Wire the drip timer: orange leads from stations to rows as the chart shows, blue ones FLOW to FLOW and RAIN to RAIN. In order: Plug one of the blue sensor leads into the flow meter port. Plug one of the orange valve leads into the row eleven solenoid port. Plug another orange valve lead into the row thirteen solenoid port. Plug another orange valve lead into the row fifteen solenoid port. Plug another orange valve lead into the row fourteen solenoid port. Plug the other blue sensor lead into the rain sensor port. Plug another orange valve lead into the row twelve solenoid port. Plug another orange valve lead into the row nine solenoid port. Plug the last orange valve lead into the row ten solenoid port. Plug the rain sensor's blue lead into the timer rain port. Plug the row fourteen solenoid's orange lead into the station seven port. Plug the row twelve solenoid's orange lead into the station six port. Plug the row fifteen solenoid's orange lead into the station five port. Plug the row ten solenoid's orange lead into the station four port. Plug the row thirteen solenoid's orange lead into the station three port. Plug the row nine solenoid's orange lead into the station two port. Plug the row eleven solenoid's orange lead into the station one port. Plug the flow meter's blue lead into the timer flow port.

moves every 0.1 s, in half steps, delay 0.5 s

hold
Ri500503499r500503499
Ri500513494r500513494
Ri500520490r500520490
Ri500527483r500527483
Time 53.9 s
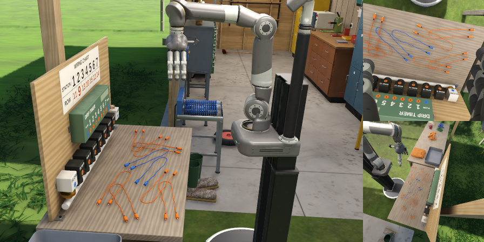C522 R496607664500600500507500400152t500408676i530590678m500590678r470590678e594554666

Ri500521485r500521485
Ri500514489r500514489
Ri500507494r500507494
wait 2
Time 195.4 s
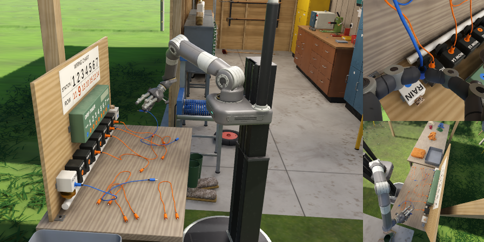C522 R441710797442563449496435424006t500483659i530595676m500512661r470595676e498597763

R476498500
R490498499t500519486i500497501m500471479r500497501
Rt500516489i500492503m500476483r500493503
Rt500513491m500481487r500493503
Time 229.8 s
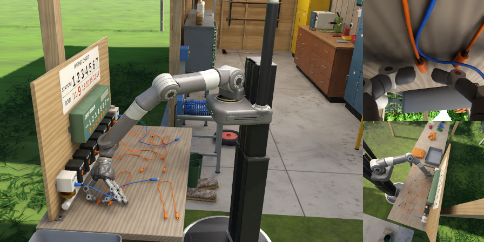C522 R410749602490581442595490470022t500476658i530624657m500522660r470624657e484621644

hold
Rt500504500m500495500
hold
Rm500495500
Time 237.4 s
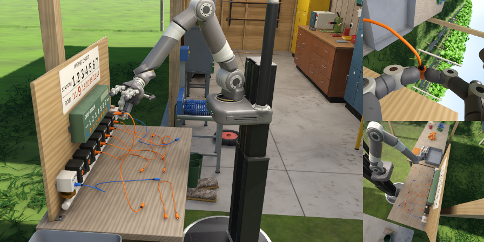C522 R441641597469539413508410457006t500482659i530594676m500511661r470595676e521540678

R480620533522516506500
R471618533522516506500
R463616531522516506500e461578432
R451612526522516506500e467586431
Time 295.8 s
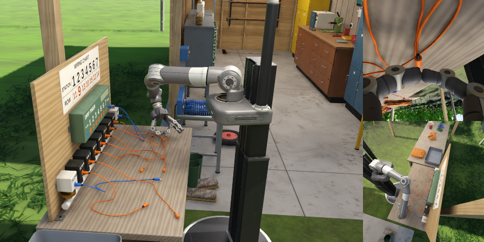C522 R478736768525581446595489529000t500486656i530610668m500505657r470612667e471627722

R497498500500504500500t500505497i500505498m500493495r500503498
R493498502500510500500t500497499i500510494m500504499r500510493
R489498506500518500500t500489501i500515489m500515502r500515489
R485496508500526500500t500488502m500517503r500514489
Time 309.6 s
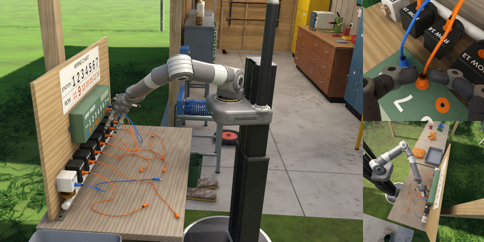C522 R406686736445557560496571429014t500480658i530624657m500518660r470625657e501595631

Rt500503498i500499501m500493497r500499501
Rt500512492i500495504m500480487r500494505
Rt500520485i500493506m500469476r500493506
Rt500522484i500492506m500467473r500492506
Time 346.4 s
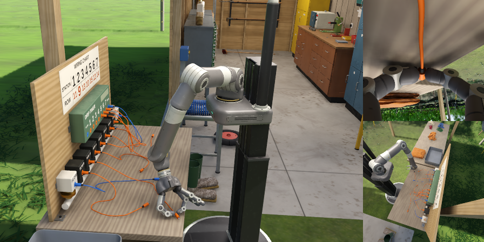C522 R501750583532581450590490542007t500482657i530623658m500512660r470623658e516602617

R494442510502506504500i500497502m500492496r500497502
R481440531503514508500t500505498i500496503r500496503
R466450558508526515500t500506497i500493505m500491495r500493505
R454458574513536519500i500492505m500490495r500492505e535438512
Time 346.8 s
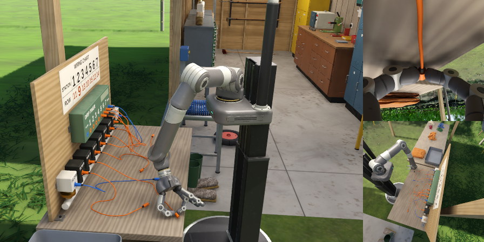C522 R501748583532581450590490542007t500482658i530619662m500512660r470619662e517600617

R451460582514542520500t500507497i500493504m500489495r500493505e539444510
R449460583514544520500m500488494e539446510
R446462583514544520500t500508496m500487493e537456509
R448464582516544519500t500509495i500501500m500486492e536464507
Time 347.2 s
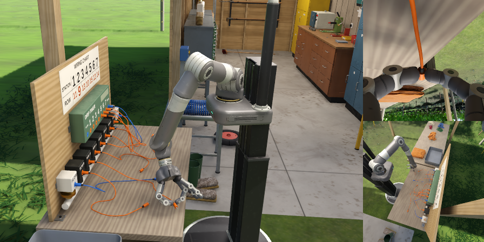C522 R498737588523583450594494534007t500482658i530616664m500512660r470616664e520590619

R448464582514544517500r500501499e536468505
R446462580514544517500t500510495m500485491
R443462581512544516500m500484491
R443464581512544516500t500511494m500483490
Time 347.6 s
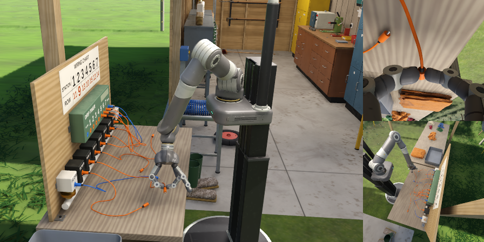C522 R484727608492590457600509499006t500482658i530608669m500511661r470609669e529575622

R443464581512546516500
R445462579512544516500t500512493m500482488r500499500
R445462579512544516500
R443464581511544518500i500499501m500481488r500499501
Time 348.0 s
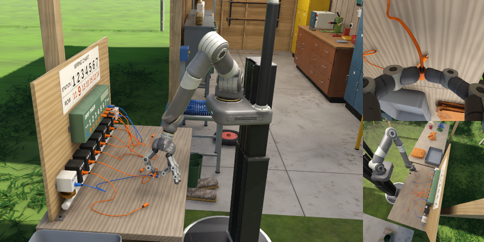C522 R474720624471591470594521472006t500482658i530610668m500511661r470609668e535570623

R442464579511542518500t500513492i500498501m500480487r500499501
R443464578512540516500
R442464576512540516500t500514492i500498501m500479486r500498501
R442464579513538519500
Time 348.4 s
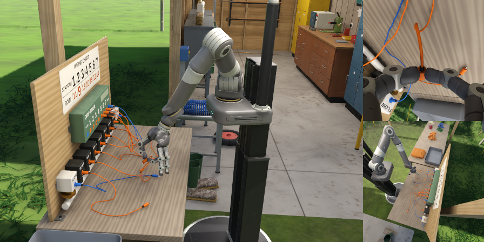C522 R460710644453588493574535443006t500482658i530609669m500511661r470609668e540566624

R440464578513538519500t500515491i500498501m500477485r500498501
R440464578514536517500
R440464578516534519500t500515490i500498501m500476483r500498501
R439464579517532520500
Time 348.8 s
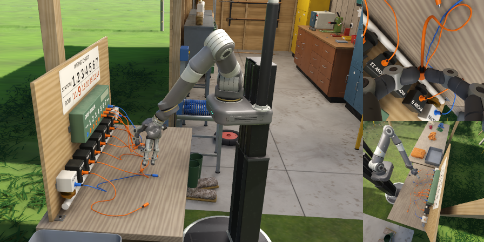C522 R449703660445582514552546428006t500482658i530607670m500511661r470608669e540568623

R440464578518532519500t500516489i500498501m500475482r500498501
R440470570517526514500
R437478554512518510500t500517489i500498501m500473481r500498502
R443486535509512508500
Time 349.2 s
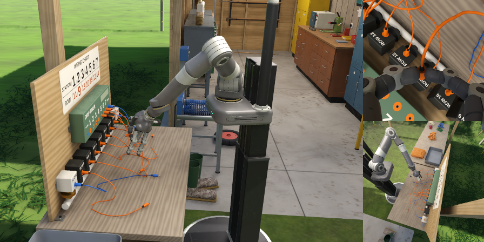C522 R436695678442573537524558422006t500483659i530605671m500512661r470606670e538574619

R454492516t500518488i500498501m500472480r500498502
R469496505
Rt500517489i500496503m500473481r500497501
Rt500514491i500493504m500478485r500496502
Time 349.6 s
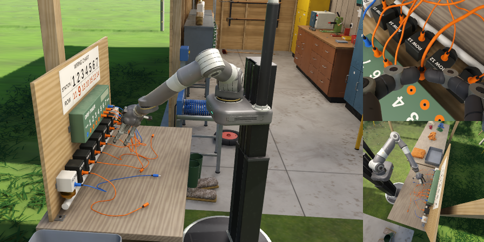C522 R424688695444561557500569427006t500483659i530604671m500512661r470604671e531585615

Rt500511493i500492504m500482488r500495502
Ri500495502r500495502
hold
hold
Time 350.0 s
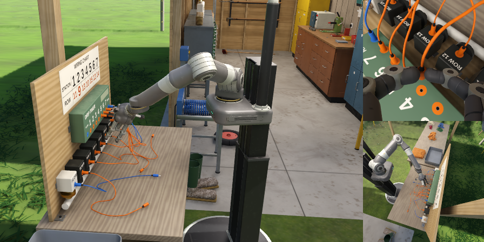C522 R415686699445557561496571429006t500483659i530602673m500511661r470602673e523590617

R500500500
hold
R490496496500502497500
R478492492500504494500
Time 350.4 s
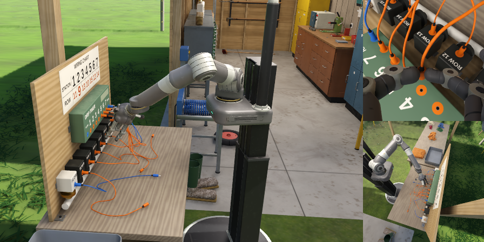C522 R415686698445557561496571429006t500482659i530594676m500511661r470596676e524590617

R467490490500506494500t500512493m500481488r500499500
R463490491500506494500t500511493m500482488
R464492493500504494500
R470496498
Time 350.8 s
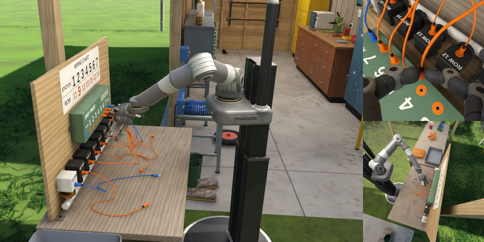C522 R415686698445557561496571429006t500482659i530594676m500511661r470595676e524590617

R482500500
R494500500
hold
hold
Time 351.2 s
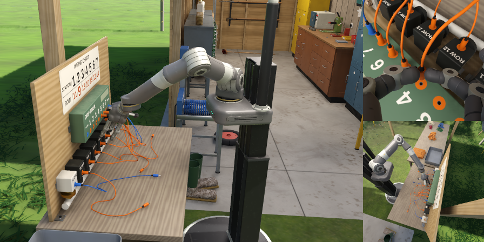C522 R407684696451560563496571430006t500482659i530594676m500511661r470594676e516585624

R496500502
R490500502
R487500502
R487500502
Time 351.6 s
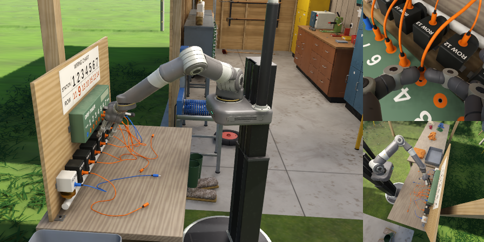C522 R404684696451560563496571429006t500482659i530594676m500511661r470594676e514585625

R493500502
R494500500
Rt500513492m500479486
R494500500t500516490m500476483
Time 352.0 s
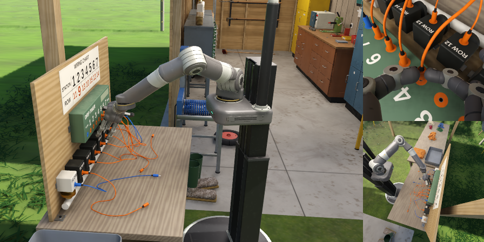C522 R403684696451560563496571429006t500482659i530594676m500511661r470594676e513586626

R493500499t500518488m500473480
R492500501t500520487m500470477
R492500501t500521485m500467474
R490500499t500522484m500466472
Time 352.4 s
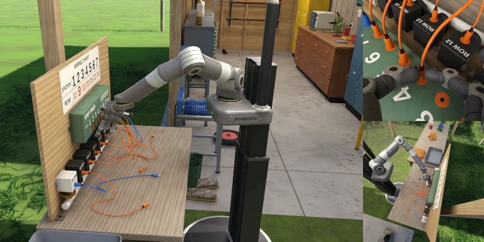C522 R402684697451560563496571429006t500482659i530594676m500511661r470594676e512586626

hold
Rm500466473
hold
hold
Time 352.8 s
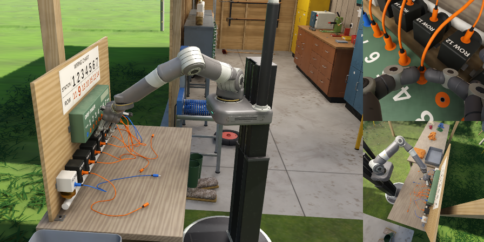C522 R401684697451560563496571429006t500482659i530594676m500511661r470594676e512586626

hold
R492500501
R489500501
R484500500
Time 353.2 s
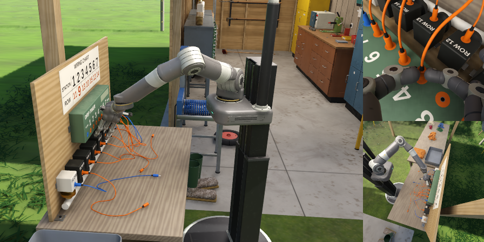C522 R401684697451560563496571429006t500482659i530594676m500511661r470594676e511586626

R482500500
R484500500
R484500500
R483500501
hold
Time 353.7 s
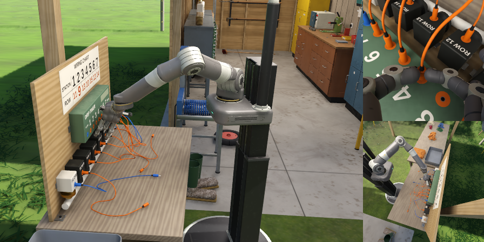C522 R401684697451560563496571429006t500482659i530594676m500511661r470594676e511586627

hold
R490500499t500512493m500481488
R497500500t500501500m500499500
Rt500498500m500501500
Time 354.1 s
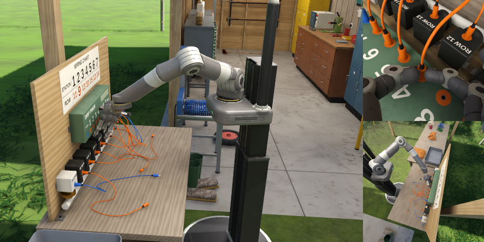C522 R399684696451560563496571430006t500482659i530594676m500511661r470594676e510586627

Rt500497500m500503500
Rt500495500m500504500
R502500501t500493500i500509496m500509500r500509496
R516498500t500491499i500517491m500513499r500514493
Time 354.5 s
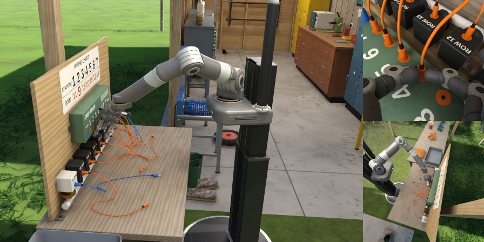C522 R399684696451560563497571430006t500482659i530594676m500511661r470594676e510586627

R534494498t500494499i500517490r500520489
R559488496i500516489r500518488
R578484496i500515489m500502500r500515489
R586484495
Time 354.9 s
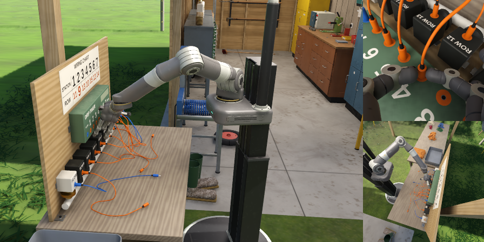C522 R399684697451560563497571430015t500478659i530596676m500516661r470597675e511586627

R588482497500502500500i500506495r500505496
R589484498498506499500i500502498r500502498
R587486504494512500500
R576492519486526501500
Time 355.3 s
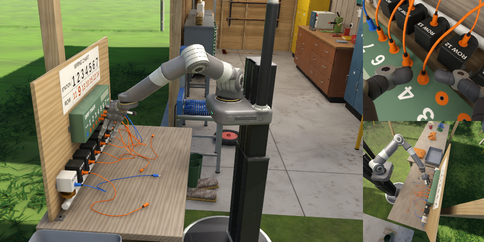C522 R411682696450560562497571429031t500472658i530618663m500526660r470619662e520582623

R565498532477540502500i500501499r500502498
R557502538473546503500r500503497
R554502542474546506500
R554502542475546507500e484464539
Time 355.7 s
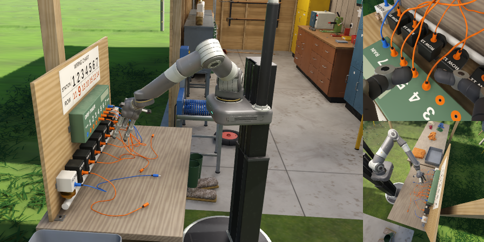C522 R430678695452562563494569428031t500472658i530624658m500526660r470623659e534575620

R551504542475546510500e486468538
R549508545478546513500e484470539
R549510548480546514500e483472541
R550510549480546514500e484476537
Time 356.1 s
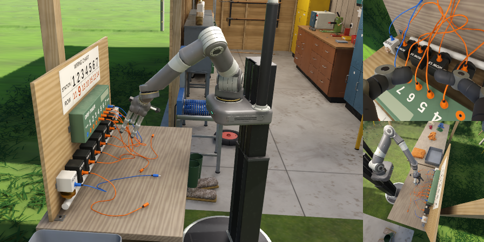C522 R443678702467571563472556422031t500472658i530625657m500526660r470622659e534566627

R549512548481546516500e483480535
R546514551484546518500
R544516554486546519500
R541520557487546521500
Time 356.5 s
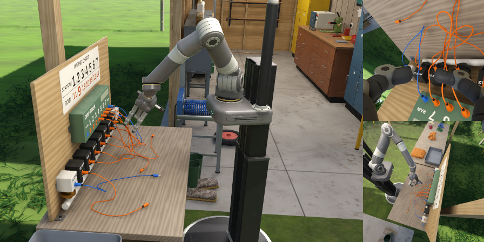C522 R454680711482579559441539429031t500472658i530625657m500526660r470622659e531558636

R537524558490546521500
R536528563491546519500
R533532566493546520500
R526538573496548520500
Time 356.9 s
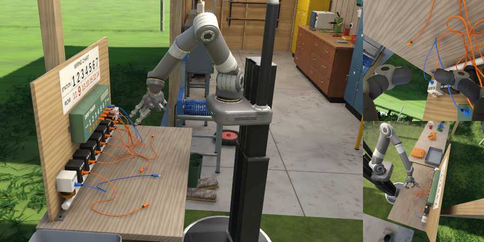C522 R465683722490585552415521451031t500472658i530625657m500526660r470622659e527554643

R520544578497548519500
R510552583498546517500
R503558585500542516500
R495562585499538510500
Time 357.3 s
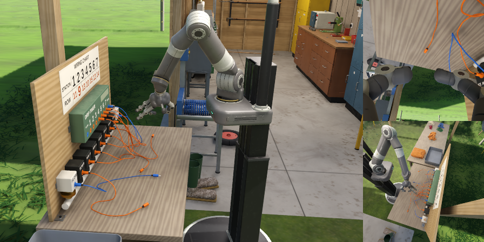C522 R473688735495587549402503483031t500472658i530625657m500526660r470622659e519553651

R486564583499534507500
R476566580499530504500
R469566576499524502500
R460566574496520499500
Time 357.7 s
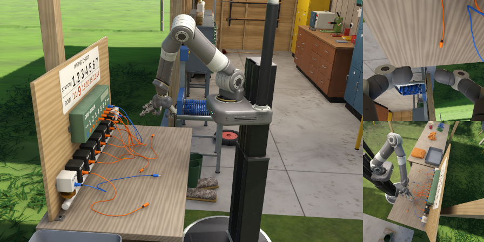C522 R477699753500588548402489519031t500472658i530625657m500526660r470622659e503558663

R457564571494516498500
R456560565495512496500e458584554
R459556557495508496500e468580546
R467542541496504499500
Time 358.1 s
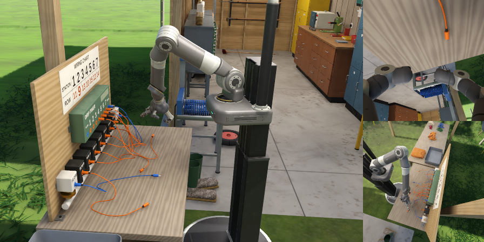C522 R473714771509588547411486543031t500472658i530625657m500526660r470622659e485572679

R478526526497502500500
R490510512
R497502503500500500500
hold
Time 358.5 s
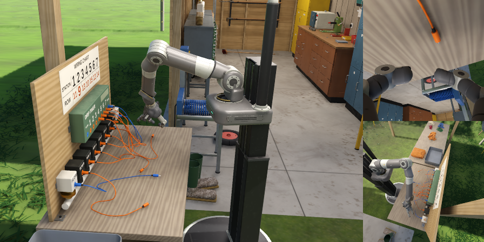C522 R464728786518589542417491554031t500472658i530625657m500526660r470622659e474591692

hold
R498512499
R496526499
R492540501502502501500
